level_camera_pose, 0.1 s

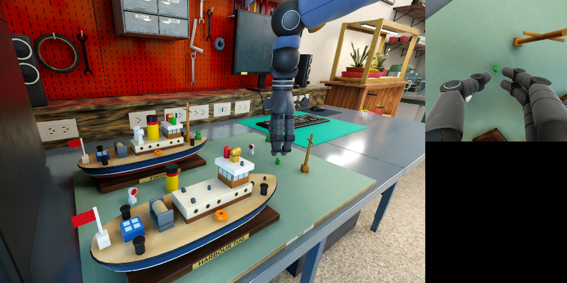R 213 252 612, 4 100 -6, 1 -6 -100, 20, tips 0 -22 177, 15 21 178, -15 20 178. Camera 1174, 1 36 93, 100 -3 0
R553563403504600494501494400020t500500500i500500500m500500500

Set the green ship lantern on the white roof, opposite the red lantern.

R553564403504600494501494400020t500500499
